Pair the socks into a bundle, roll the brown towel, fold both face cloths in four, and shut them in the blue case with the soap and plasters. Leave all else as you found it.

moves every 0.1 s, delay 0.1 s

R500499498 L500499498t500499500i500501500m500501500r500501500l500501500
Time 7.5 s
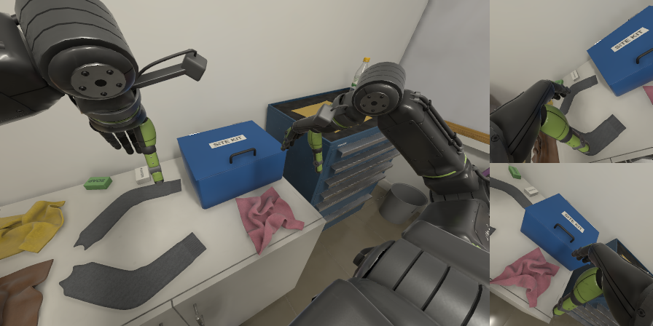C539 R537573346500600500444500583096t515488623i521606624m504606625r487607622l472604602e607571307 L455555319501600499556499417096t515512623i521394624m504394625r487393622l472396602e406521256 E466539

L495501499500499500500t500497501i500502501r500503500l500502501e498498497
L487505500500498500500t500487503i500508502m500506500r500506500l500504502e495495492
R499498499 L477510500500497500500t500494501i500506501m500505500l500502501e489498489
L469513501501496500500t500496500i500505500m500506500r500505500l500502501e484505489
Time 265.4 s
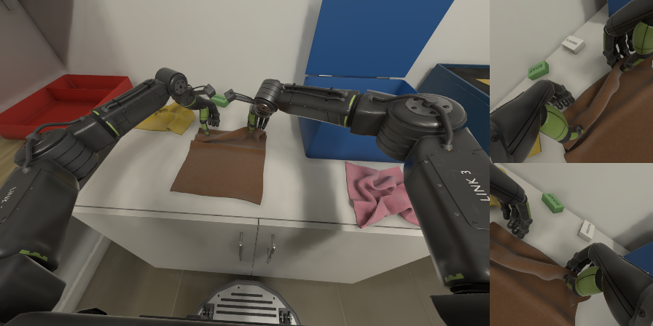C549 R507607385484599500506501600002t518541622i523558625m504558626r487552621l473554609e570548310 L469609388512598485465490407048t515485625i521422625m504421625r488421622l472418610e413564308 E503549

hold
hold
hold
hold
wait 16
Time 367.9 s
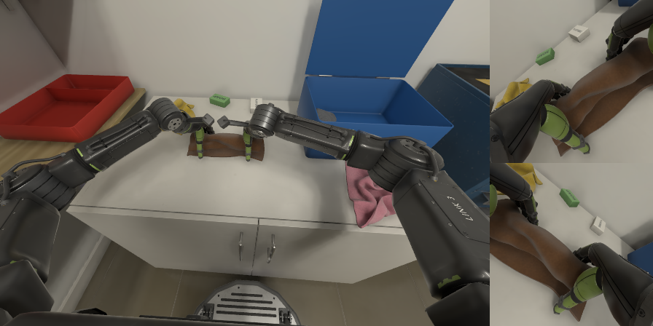C549 R503615371489599502497498600096t515491624i521603625m504603626r487603622l472602603e577568307 L465616374511599499479501402096t515513623i521394624m504393626r487393622l472396602e400577297 E503549

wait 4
Lm500501501
hold
Li500501500
hold
Li500502500
Li500503501m501501500
Li500505501
Li500506502
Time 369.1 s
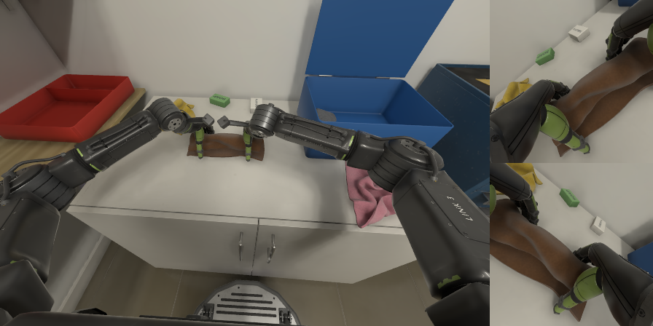C549 R503615371489599502497498600096t515491624i521603625m504603626r487603622l472602603e577568307 L465617374511599499479501402096t515513623i521396624m504394625r487393622l472396602e400577297 E503549

Li500507502
Li500506502
Li499506501m499499500
Li499504501
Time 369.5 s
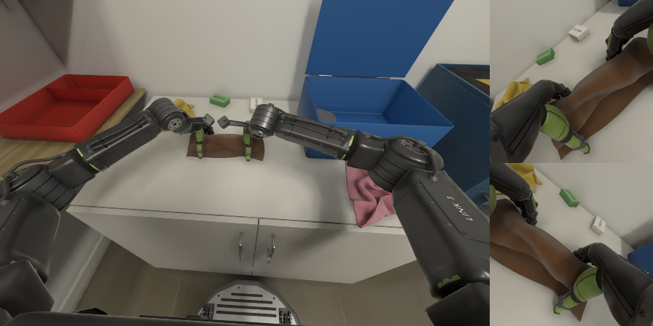C549 R503615371489599502497498600096t515491624i521603625m504603626r487603622l472602603e577568307 L465617374511599499479501402096t515513623i521402626m505395625r487393622l472396602e400577297 E503549

hold
Li500503501
Li500502500
R500499499 L500500499i500501500
R500500499
R500501499
R501501499 L501500499
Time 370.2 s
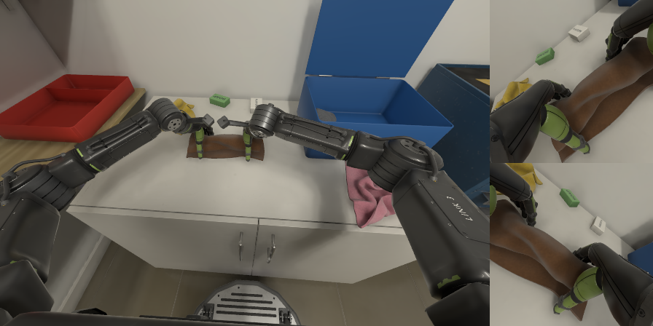C549 R503615371489599502497498600096t515491624i521603625m504603626r487603622l472602603e576569307 L465617374511599499479501402096t515513623i521405627m504394625r487393622l472396602e400577297 E503549

R501501499 L501501499
R500501499
R500501499t500502501r500495500l500496502 Lt500497501i500496500m500503500r500503500l500501501
Rt500508502i499498501m500499500 Li500494499
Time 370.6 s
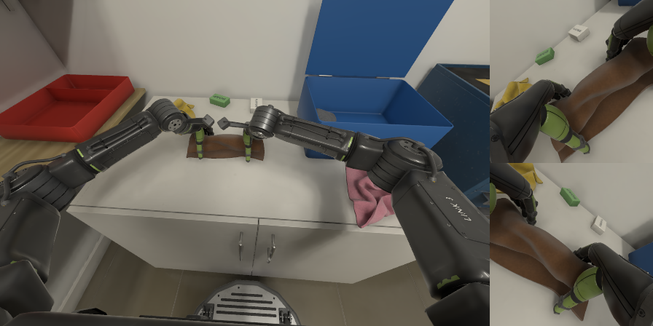C549 R503616371489599502497498600096t515491624i521603625m504603626r487603622l472602603e576569307 L465617374511599499479501402096t515513623i521405627m504394625r487393622l472396602e400577297 E503549

R501501499t500502501i500501500m500501500 L501500499i500494498m500502500
R501501499t500507502i500497501m500498500
R501501499t500499500m500500499 L501500499t500497501i500497499m500501500r500506500l500504502
Rt500512502i500493502m500496500 Lt500487503i500502501m500504501
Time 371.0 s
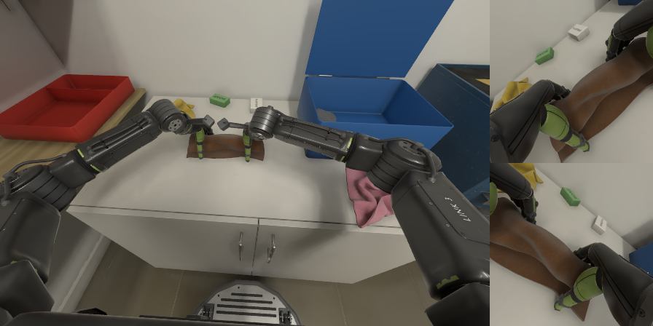C549 R503617371489599502497498600092t515496625i521602626m504603626r487599622l472598605e576569307 L465617374511599499479501402096t515510624i520401626m504396625r487396622l472397603e400577297 E503549

Rt501525502i499487503m500493501 Lt500477504i500508502m500507501
R500501499t501533501i499484503m500491501r500499500 L501500499t500479503m500507501r500502500l500502501
Rt501526499r500498500l500499501 Lt500489501m500504500r500502500
Rt501515499i500494500r500498500l500498501 Lt500499500i500501500r500502500l500502501
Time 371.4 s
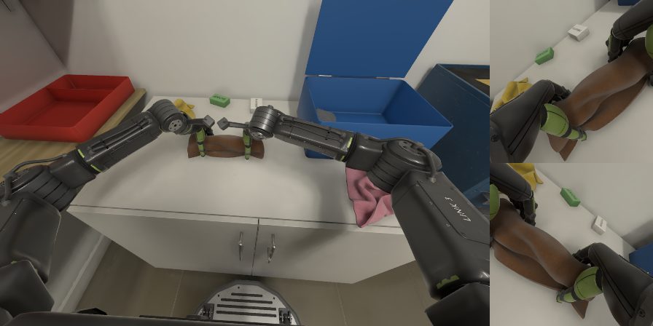C549 R502616371489599502496498600066t515512627i521590628m504596626r487598622l472598605e576569307 L465617374511599499479501402072t515491627i520406628m504402626r487402622l472401605e400577298 E503549

R502503500500500500500t500502499i500499499r500497500l500497501 Lt500506499i500499499m500499499r500502500
R502502499t500510494i500485495m500482498r500488500l500490503 Lt500509499i500497499
Rt500508496i500490497m500484499r500488500l500494502 L500501499t500502500i500498499m500500499
R501501498t500494499i500501497m500496499r500496500l499502499 Lt500495500i500500499m500502500r500501500l500501500
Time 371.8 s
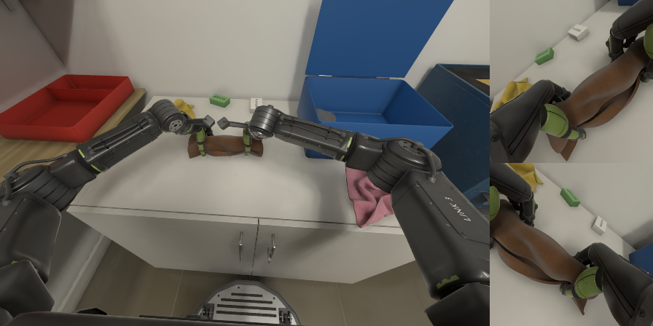C549 R503616371488599502496498600044t516526625i521582629m504588626r487593622l473591608e576569307 L465618374511599499479501402073t515494627i520408628m504403625r487404622l472403606e400577297 E503549

Rt499474502i500517499m500513500r500507500l499509497 Lt500492500i500501499
Rt499469501i500520499m500517500r500511500l499511496
Rt499473499m500512500l500507497 Lt500498500i500499499m500501500r500502500l500500501
Rt500480497 Lt500502499i500498498l500501501
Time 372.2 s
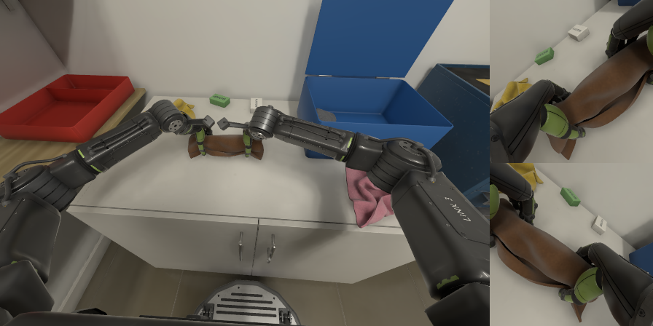C549 R503616371489599502496498600066t515510625i521590626m504591625r487593622l472594608e576569307 L465618374512599499479501402066t515489627i520411628m504405625r487405622l472404606e400577297 E503549

Rt500488498l500502499 Lt500505499i500496498
Rt500499500l499503499 Lt500506499r500501500
R500500500t500508502i500498501m500499501r500493500l499497501 L501501499t500500499i500501499m500502500r500503500l501503501
Rt500517503i500494501m500497501 Lt500501499i500501499r500504500
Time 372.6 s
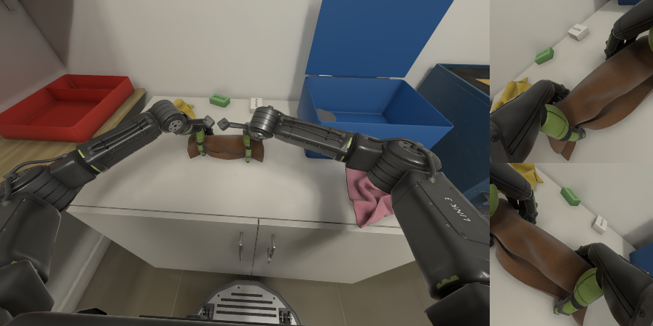C549 R503617371489599502497498600090t515491623i521596625m504596625r487597622l473595607e576569307 L465618374511599499479501402071t515492626i520408627m504405625r488406622l472405607e400577297 E503549

R501501499t501522502i500490501m500495500 Lt500502499l500503501
Rt501523501i500490501m500494500 L500500499i501500499m500503500r500504500l500503501
Rt501519500i500494500 Lm500504500r500504500l500503501
R501502500t500510500m500497500r500497500l500498501 Lt500501500i500501500l500503501
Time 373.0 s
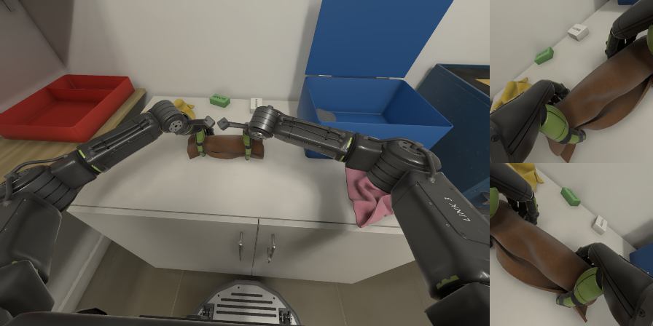C549 R503617371489599501496498600067t515507626i521587627m504591625r487590622l472591608e576569307 L465618374511599499479501402072t515494625i521409625m504406625r488410622l472409608e400578297 E503549

R501502500t500503499i500500499r500496500l500496501 L501501499r500503500
R501501500t500500499i500500499m500497500r500494500l500494501 Ll500502500
Rt500499499m500497500r500494500l500495500
Ri500498500m500496500r500494500l500495500 Lt500501500
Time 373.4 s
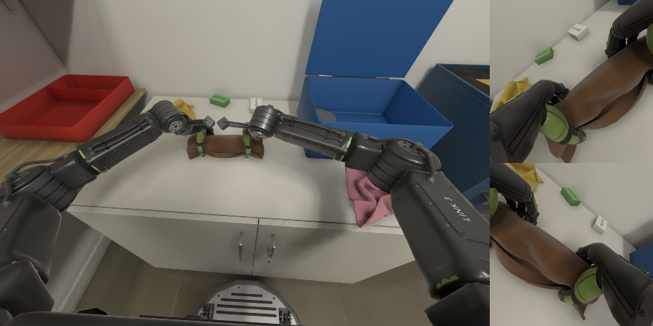C549 R503617371489599501496499600059t515512625i521585626m504588625r487586622l473587609e576569307 L465618374511599499479501402071t515495625i521409625m504408625r488414622l472412609e400578297 E503549

Ri500499500m500498500r500497500l500498500 Ll500499500
Rt500497500i500502500m500501500r500503500l500503500 Lt500502500i500499500m500501501r500497500l500497500
Rt500492500i500506500m500506500r500509500l500508499 Lt500504500i500498500m500499501r500493500l500496499
Rt500491500i500507500m500507500r500510500l500508499 L500500499i500497500r500492500l500494498
